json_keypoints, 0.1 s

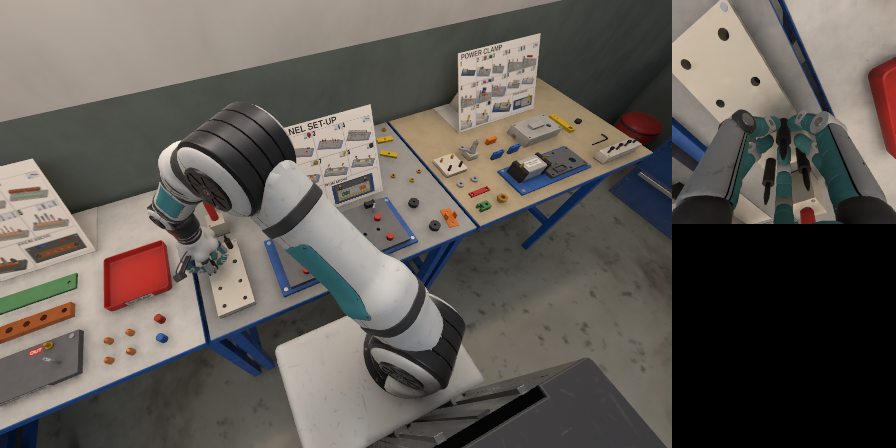R 509 334 58, 0 0 -100, 99 12 0, 25, tips 0 -21 146, 20 -6 147, 12 17 147, -12 17 147, -20 -6 146. Base. Head -23 55. Camera 8 161 825, 52 -23 -82, -40 -92 0
{"arm": {"points": [509.0, 334.2, 178.0, 486.6, 331.2, 58.0, 531.8, 336.4, 58.0], "thumb": [0.0, -20.5, 146.5], "index": [19.8, -6.4, 147.1], "middle": [12.2, 16.5, 146.7], "ring": [-12.4, 17.1, 146.5], "little": [-20.4, -6.5, 146.5]}, "base": [0.0, 0.0, 0.000], "head": [-0.409, 0.968]}

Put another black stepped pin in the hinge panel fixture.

{"arm": {"points": [508.8, 333.0, 173.9, 490.9, 330.7, 53.9, 527.7, 335.0, 54.0], "thumb": [0.0, -15.7, 146.5], "index": [13.9, -4.4, 147.0], "middle": [9.3, 12.6, 146.7], "ring": [-9.5, 13.1, 146.5], "little": [-16.0, -5.5, 146.4]}, "base": [-0.2, -0.2, 0.001]}
